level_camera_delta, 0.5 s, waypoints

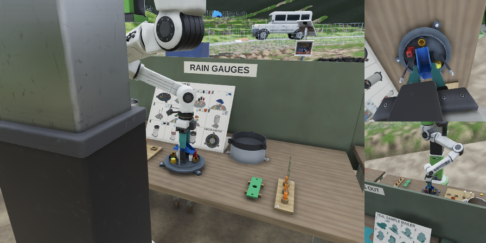R 9 452 1000, -4 100 1, -41 0 -91, 31. Base. Camera 548, 0 33 95, 100 0 0

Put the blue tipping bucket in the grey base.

R500512500500500500495 B500500500
